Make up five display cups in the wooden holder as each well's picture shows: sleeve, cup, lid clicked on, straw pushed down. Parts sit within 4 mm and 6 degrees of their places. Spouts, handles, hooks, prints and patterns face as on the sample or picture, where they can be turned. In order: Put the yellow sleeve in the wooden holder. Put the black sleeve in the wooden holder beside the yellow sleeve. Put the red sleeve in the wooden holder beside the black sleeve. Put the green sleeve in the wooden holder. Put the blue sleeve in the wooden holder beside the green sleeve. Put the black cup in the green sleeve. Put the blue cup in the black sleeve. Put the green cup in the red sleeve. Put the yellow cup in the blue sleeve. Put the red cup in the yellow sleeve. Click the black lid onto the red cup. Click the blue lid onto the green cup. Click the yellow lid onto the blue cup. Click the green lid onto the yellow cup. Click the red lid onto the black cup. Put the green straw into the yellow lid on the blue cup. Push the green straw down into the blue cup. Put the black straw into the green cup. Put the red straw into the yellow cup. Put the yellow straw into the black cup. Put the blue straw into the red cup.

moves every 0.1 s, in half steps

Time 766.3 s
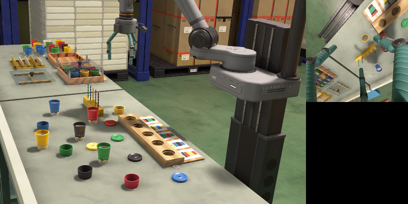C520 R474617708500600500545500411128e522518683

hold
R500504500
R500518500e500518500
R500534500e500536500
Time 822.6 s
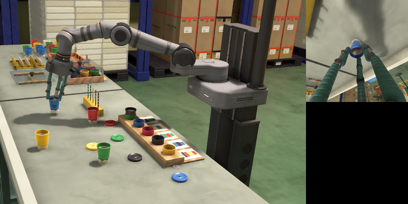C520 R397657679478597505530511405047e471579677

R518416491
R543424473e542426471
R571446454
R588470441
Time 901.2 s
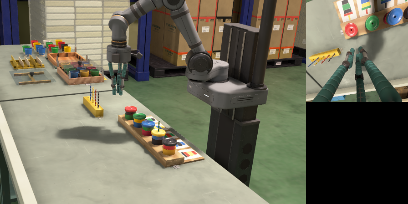C520 R470637656501600500581499441017e523536656

R435496578500510502500
R435496580502510502500
R437500578502508500500
R438506574500508500500
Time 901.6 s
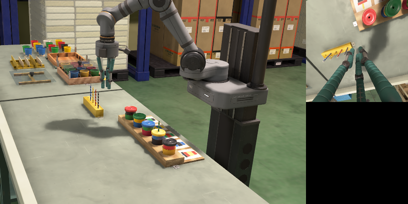C520 R455637673501600500576499435017e511540666

R441514569500510502500
R456522553500508502500
R474526534500504502500
R487522516
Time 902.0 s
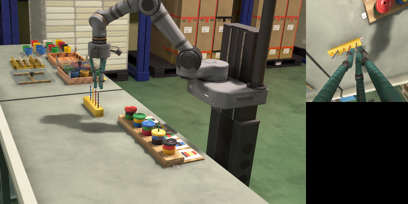C520 R447642684501600499573499432017e501545674

R495514505502502502500e497512495
R500506500
hold
R500500500
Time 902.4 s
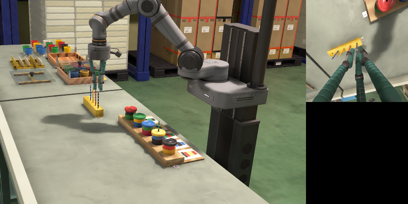C520 R447643684500600500573500431017e500547674

hold
R500502500
R500508498
R500518498
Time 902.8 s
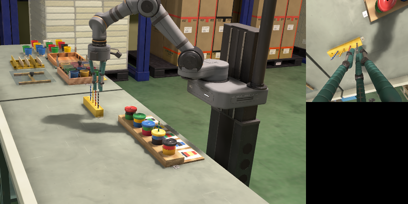C520 R447645684500600500573500431017e500547674

R500528500
R500536500
R500530498
R500520500
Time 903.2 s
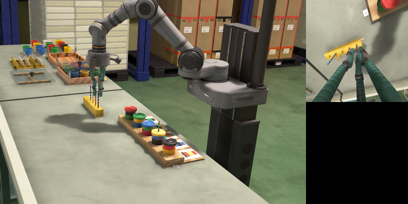C520 R447651683500600500573500431017e498549674

hold
R500502500
hold
R500500500500500500490
hold
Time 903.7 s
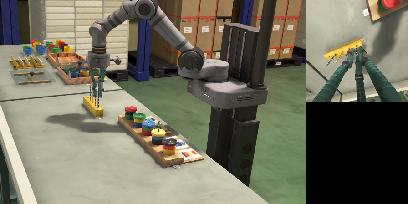C520 R447652683500600500573500431017e498550674

hold
hold
hold
hold
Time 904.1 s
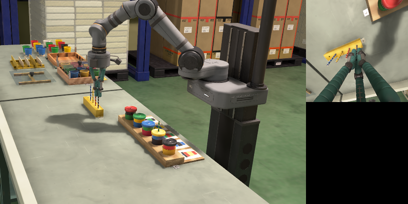C520 R447652684500600500573500431005e498550674

hold
hold
R500484500
R500466500
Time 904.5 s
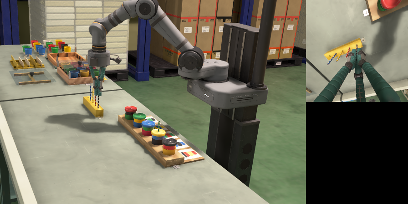C520 R447649683500600500573500431005e498549674

R500444500
R503430496
R518440481
R535454464
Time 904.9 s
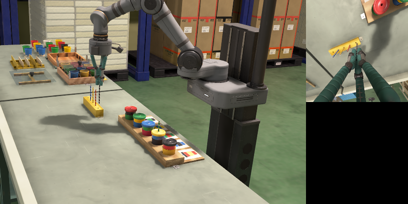C520 R449636681499600500573500431005e503544672

R555468441
R570478427
R577484423
R577488423
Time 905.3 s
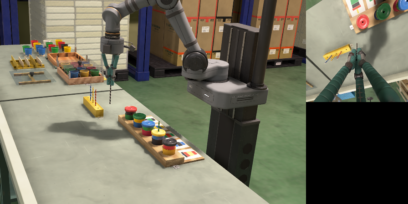C520 R464631665499600500573501431005e518537663

R577490423
R575490422
R575488420
R577488423
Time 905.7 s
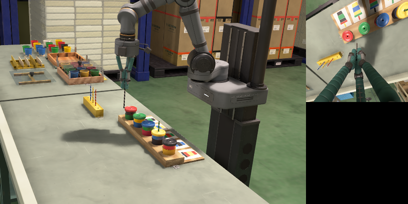C520 R481629648499600500573501431005e534532654

R577488423
R575490422
R575494422
R572498426
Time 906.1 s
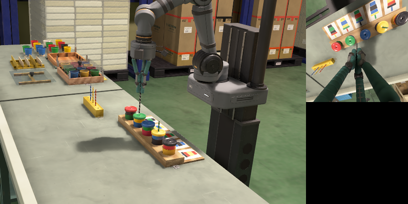C520 R498627631499600500573501431005e549530648

R557506441
R540514457e524504480
R523518476
R510516490
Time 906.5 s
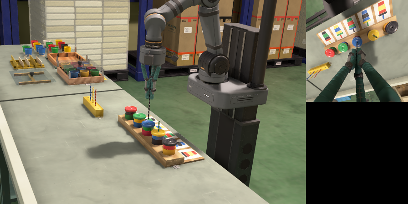C520 R506630623499600500573501431005e555530644

hold
hold
hold
R500500500
hold
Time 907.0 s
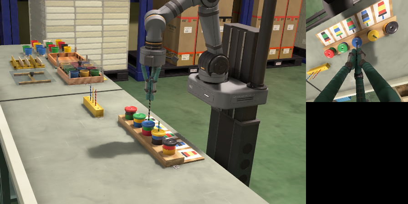C520 R506631623500600500573500431005e555530644

R500494500
R500488500498500500500
R500486502
R500488502
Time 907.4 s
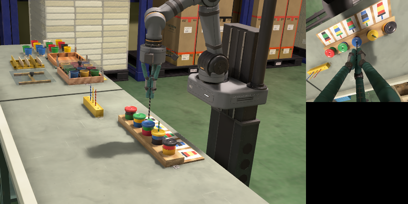C520 R506628623500600499573499431005e555530645

hold
hold
hold
hold
R500508500
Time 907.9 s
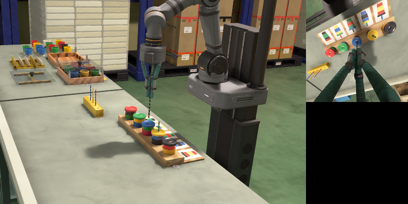C520 R506628623500600499573499431005e556530645

R500514500
R500518500
R500520500
R500520500
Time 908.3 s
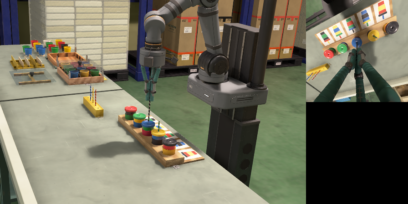C520 R506632623500600499573499431005e554530644

R500520500
R500524500
R500532500
R500546500
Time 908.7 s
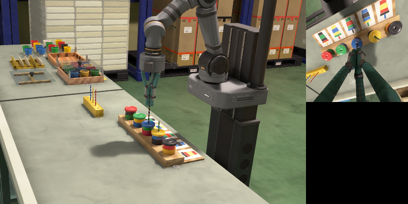C520 R506638623500600499573499431005e552531643

R500560500
R500566500
R500564500
R500550500
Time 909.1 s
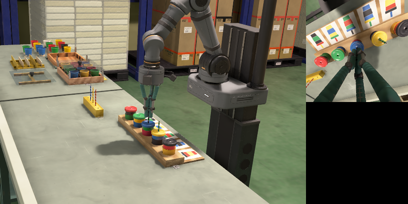C520 R506651623500600499573499431005e544534640

R500536500
R500524500
R500516500500500500511
hold
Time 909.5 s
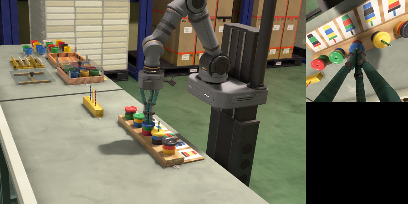C520 R506655623500600499573499431007e541536638

hold
hold
hold
hold
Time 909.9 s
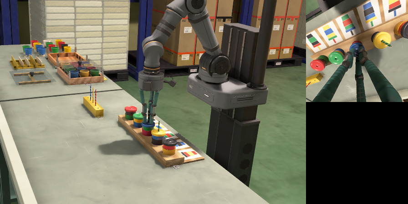C520 R506655623500600499573499431017e541536638

hold
R500486500
R500466500
R500444500
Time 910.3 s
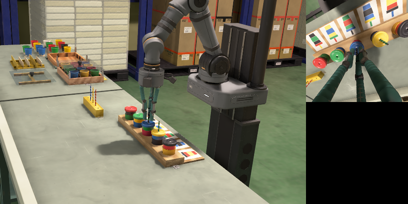C520 R506650623500600499573499431017e543535639

R499430504
R487438514
R472456530
R452474550
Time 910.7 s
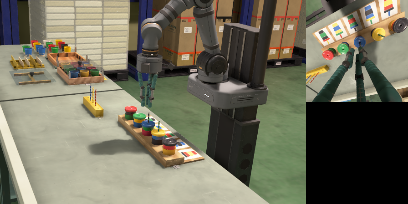C520 R502638627500600499573500431017e549531644

R434488571
R426496580
R424500582
R427502578
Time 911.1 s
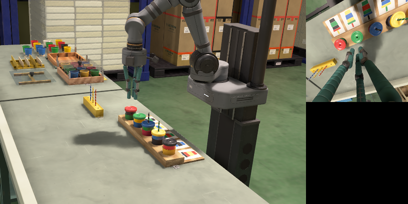C520 R486637645501600499573499431017e537532651

R426502580
R426502580e441518532
R426502582502500502500
R429502579
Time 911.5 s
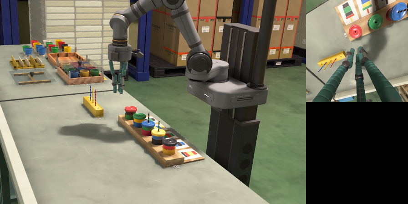C520 R470638662500600499573499431017e523536659

R427500578
R425502580
R426502580
R429506579
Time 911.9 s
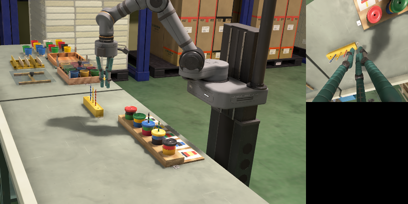C520 R454638680500600499573499431017e509541670

R431510575
R445518559
R462522542
R480520521
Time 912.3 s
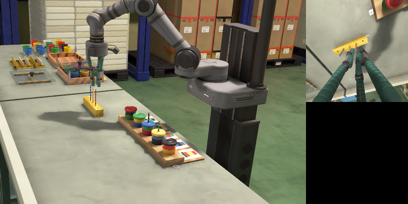C520 R443642692501600499573499431017e497547679

R491514506
R498508500
R500502500
hold
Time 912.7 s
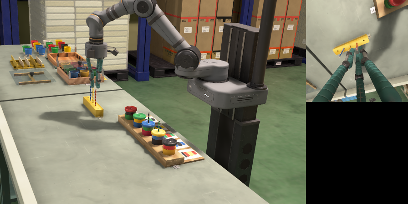C520 R442644692500600500573500431017e496549680

hold
R500508498
R500520498
R500532500
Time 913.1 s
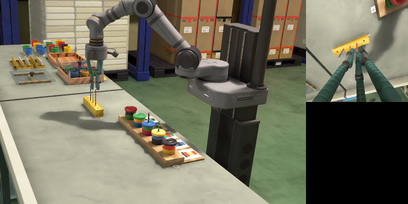C520 R442646692500600500573500431017e496549680

R500538500
R500532500
R500520500
R500510500
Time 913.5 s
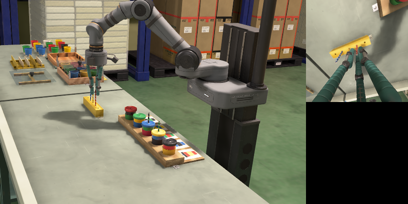C520 R442653692500600500573500431017e494552680

hold
hold
R500498500500500500490
hold
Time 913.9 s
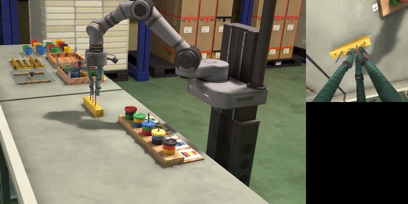C520 R442653692500600500573500431014e494552680

hold
hold
hold
hold
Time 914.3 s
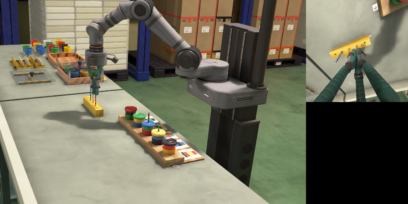C520 R442653692500600500573500431005e494552680

R500486500
R500468500
R500444500
R504430499
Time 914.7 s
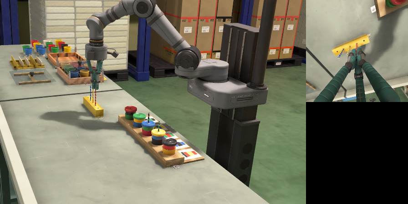C520 R442644692499600500573500431005e496549680

R519436483
R539452464
R559468444
R573476432
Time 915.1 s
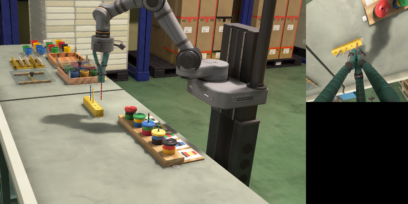C520 R452634683499600499573500431005e505541674

R581482425
R583486426
R580486427
R580486427e576482451
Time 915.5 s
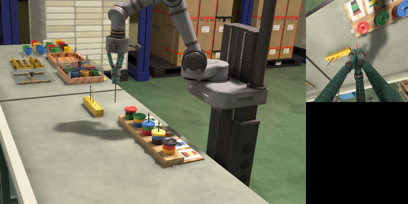C520 R470630667499600500573501431005e523534664

R581488425
R583488424
R580490427
R576496430
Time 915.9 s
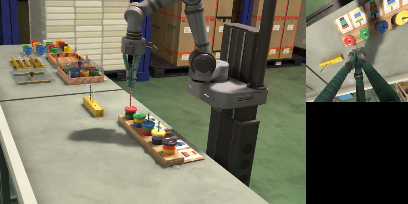C520 R488628651499600500573501431005e540530655

R561506442
R544514457
R525518476
R510516492
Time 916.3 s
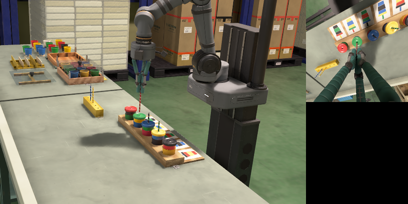C520 R496631643499600500573500431005e548529651

R502508498
hold
hold
R498506502
R498514502498500500500
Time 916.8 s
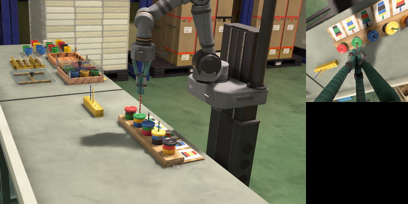C520 R496632643500600500573500431005e548530651

R500518500
R500518500
R500522500
R500528500
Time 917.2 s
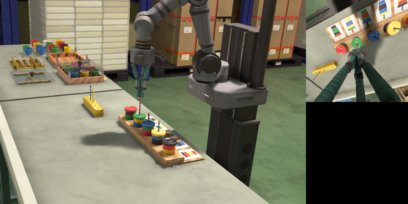C520 R496636643500600499573499431005e545530651

R500542500
R500554500
R500558500
R500552500
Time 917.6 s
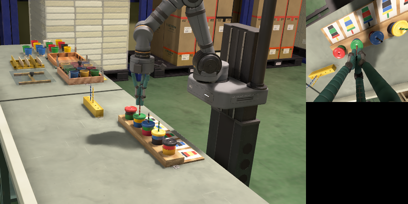C520 R496646643500600499573499431005e539532650

R500540500500500502500
R502530500
R500520500
R500512500500500500511
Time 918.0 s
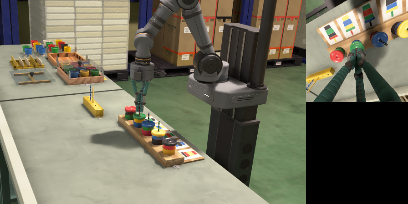C520 R496652643499600499573500431006e535534649

R500508500
hold
hold
hold
